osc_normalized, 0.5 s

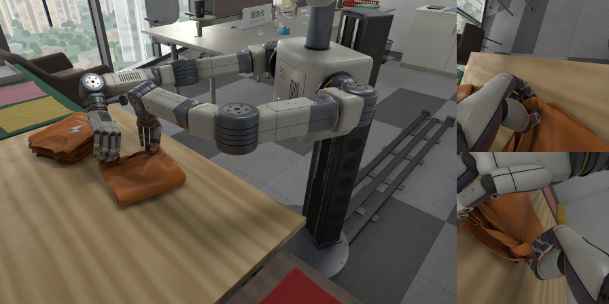R 710 -41 854, 29 31 -90, -48 87 14, 2, tips 17 44 121, 22 61 125, 4 60 125, -13 55 122, -28 56 109. L 567 -79 822, 16 19 -97, 24 95 23, 18, tips 16 -36 121, 21 -66 124, 4 -70 124, -13 -70 122, -28 -72 110. Base. Camera 638 821 1387, -29 -78 -55, -94 35 0

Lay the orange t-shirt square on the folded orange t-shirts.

[0.000, 0.000, 0.000, 0.000, 0.000, 0.000, 1.00, 0.000, 0.000, 0.000, 0.000, 0.000, 0.000, 0.000, 0.000, 0.000, 0.000, 0.000, 0.000, 0.000, 0.000, 0.000, 0.003, 0.029, -0.001, 0.000, 0.000, 0.000, 1.00, -0.006, 0.017, 0.012, 0.005, 0.020, -0.004, 0.000, 0.029, -0.001, 0.000, 0.045, 0.000, -0.001, 0.047, 0.000, 0.000, 0.000, 0.000]
